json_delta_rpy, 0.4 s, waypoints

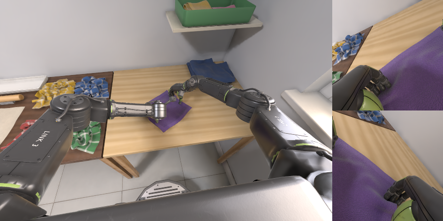R 633 -142 798, -2 8 -100, 77 63 4, 56, tips 15 5 125, 21 75 125, 4 78 125, -12 77 122, -28 72 109. L 522 14 797, 6 -4 -100, -83 -55 -3, 64, tips 15 0 124, 21 -77 126, 4 -79 125, -12 -76 122, -27 -78 109. Base. Head -8 54. Camera 96 -11 1429, 58 -8 -81, -14 -99 0

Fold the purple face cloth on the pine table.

{"right": {"position": {"x": -0.8, "y": -0.6, "z": -2.7}, "rotation": {"roll": 0.1, "pitch": -0.1, "yaw": 0.0}, "grip": 0.51, "thumb": {"thumb_x": 0.0, "thumb_y": -0.9, "thumb_z": 0.0}, "index": {"index_x": 0.0, "index_y": -8.0, "index_z": 0.0}, "middle": {"middle_x": 0.0, "middle_y": -7.9, "middle_z": 0.0}, "ring": {"ring_x": 0.0, "ring_y": -8.1, "ring_z": 0.0}, "little": {"little_x": -0.1, "little_y": -8.2, "little_z": 0.0}}, "left": {"position": {"x": -1.1, "y": 0.2, "z": -3.1}, "rotation": {"roll": 0.2, "pitch": 0.0, "yaw": 0.0}, "grip": 0.57, "thumb": {"thumb_x": 0.1, "thumb_y": -1.1, "thumb_z": 0.1}, "index": {"index_x": 0.0, "index_y": 8.9, "index_z": 0.0}, "middle": {"middle_x": 0.0, "middle_y": 7.6, "middle_z": -0.1}, "ring": {"ring_x": 0.0, "ring_y": 8.1, "ring_z": 0.0}, "little": {"little_x": -0.1, "little_y": 8.3, "little_z": 0.1}}, "base": {"forward": 0.0, "left": -0.1, "turn_left": 0.0}}
